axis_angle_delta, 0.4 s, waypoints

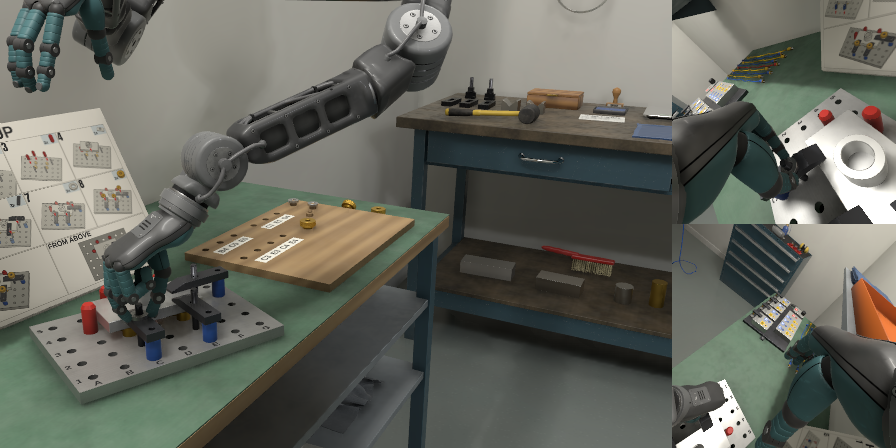R 634 -48 370, 0 0 -100, 100 0 0, 96, tips 15 -12 123, 21 106 124, 4 106 125, -13 107 122. L 642 22 71, 4 -1 -100, -83 56 -4, 10, tips 16 -29 124, 16 -62 125, 6 -45 63, -11 -43 55. Base. Camera 1303 565 471, -88 -35 -32, -38 93 1

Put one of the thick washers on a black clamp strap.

right position: 0.0 0.0 0.0
left position: 0.0 0.1 0.2; gripper: 1.1; thumb: 0.0 0.2 0.0; index: 0.0 -0.2 0.0; middle: 0.0 0.0 0.0; ring: 0.0 0.0 0.0
